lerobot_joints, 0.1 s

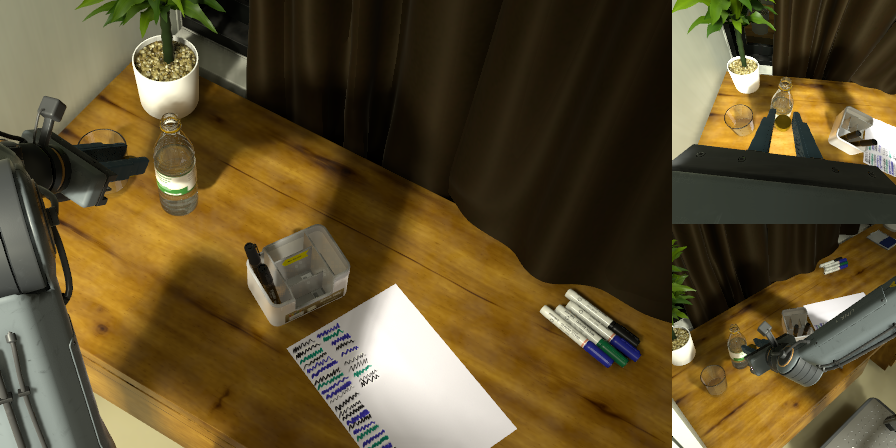R joints -52 17 124 -83 40 -55, 555 343 215, 76 -7 -64, -9 -100 0, 31. Torso joints 568. Camera -92 -305 1362, 51 24 -82, 51 -86 6
{"j1.pos": -51.7, "j2.pos": 16.9, "j3.pos": 123.7, "j4.pos": -82.7, "j5.pos": 40.2, "j6.pos": -55.1, "grip.pos": 24, "t1.pos": 568.3}

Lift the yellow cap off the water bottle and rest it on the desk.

{"j1.pos": -53.1, "j2.pos": 21.5, "j3.pos": 125.9, "j4.pos": -89.4, "j5.pos": 40.4, "j6.pos": -44.7, "grip.pos": 18, "t1.pos": 568.3}
